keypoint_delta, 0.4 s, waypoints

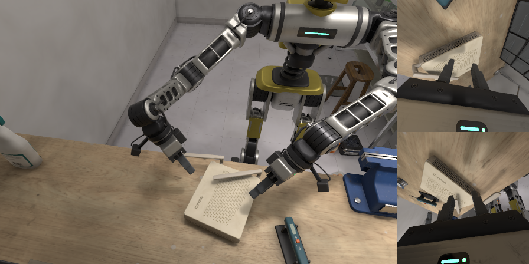R -42 597 403, 49 85 -19, -38 40 83, 40. L 150 587 314, -58 79 -20, -59 -58 -56, 40. Camera 675, -1 74 67, 100 2 0

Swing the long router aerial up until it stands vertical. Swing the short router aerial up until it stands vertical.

R478511522523485513553466528 L470500533524519491481490533
